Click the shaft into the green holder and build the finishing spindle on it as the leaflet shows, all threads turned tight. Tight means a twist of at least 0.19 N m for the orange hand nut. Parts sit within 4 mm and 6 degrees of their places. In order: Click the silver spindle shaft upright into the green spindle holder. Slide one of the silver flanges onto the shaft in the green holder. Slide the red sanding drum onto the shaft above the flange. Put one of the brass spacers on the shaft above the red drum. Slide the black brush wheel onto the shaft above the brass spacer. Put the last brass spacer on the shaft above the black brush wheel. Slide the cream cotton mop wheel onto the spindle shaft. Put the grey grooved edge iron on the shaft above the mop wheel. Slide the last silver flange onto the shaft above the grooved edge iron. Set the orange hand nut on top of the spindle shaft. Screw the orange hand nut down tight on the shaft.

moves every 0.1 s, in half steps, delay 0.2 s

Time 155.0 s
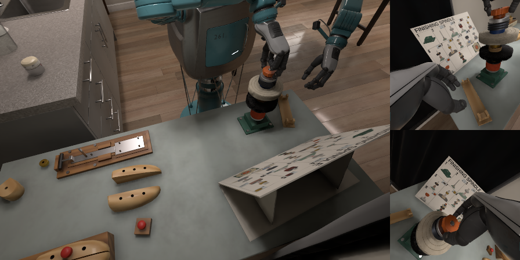C553 R549602384500600499537499407028t514517624i515574625m507545563e471547382 L597635408454589500500500600033t515477624i523429625m507429625e648582498

R471440495t500485500i500518500m500498507
R442452487t500489500i500513500m500499507
R418470482i500506500m500500506e411498505
R410480481e405506507
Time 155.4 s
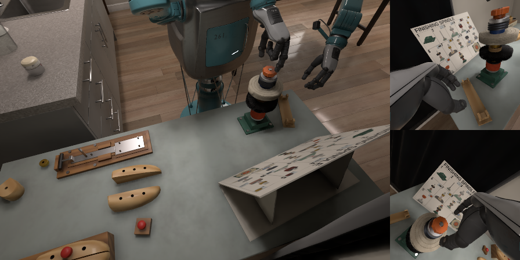C553 R545592383500600499537499407046t515505624i515589626m507543569e467544384 L597635408454589500500500600033t515477624i523429625m507429625e648582498

R419486484e413512509
R441492489501500502500
R464496492
R484498495
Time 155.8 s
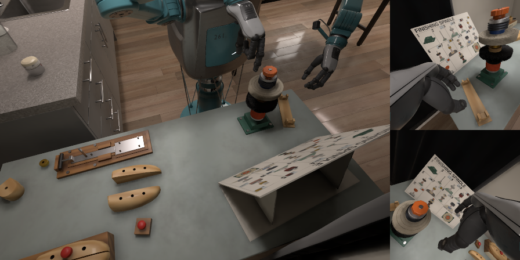C553 R527588379501600499537499407051t515502624i515592626m507543574e448545385 L597634408454589500500500600033t515477624i523429625m507429625e648582498

hold
hold
hold
hold
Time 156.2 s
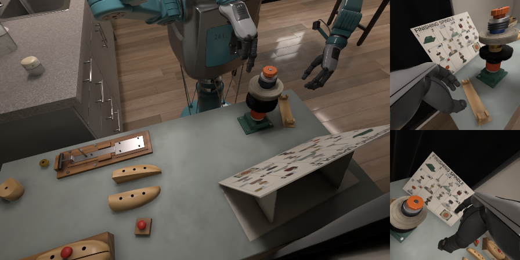C553 R524587379500600500537500407051t515502624i515592626m507543574e443547386 L597635408454589500500500600033t515477624i523429625m507429625e648582498

hold
hold
hold
hold
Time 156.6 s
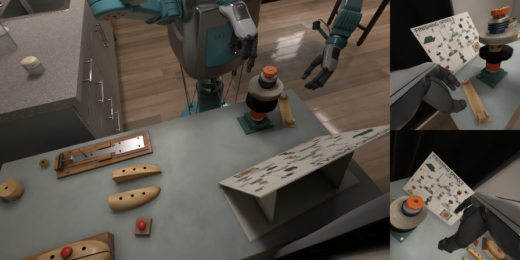C553 R524587379500600500537500407051t515502624i515592626m507543574e443547386 L597635408454589500500500600033t515477624i523429625m507429625e648582498

hold
hold
hold
hold
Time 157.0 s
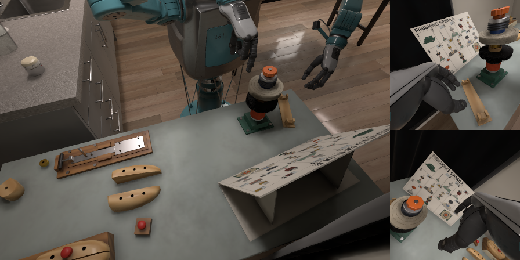C553 R524587379500600500537500407051t515502624i515592626m507543574e443547386 L597635408454589500500500600033t515477624i523429625m507429625e648582498

done
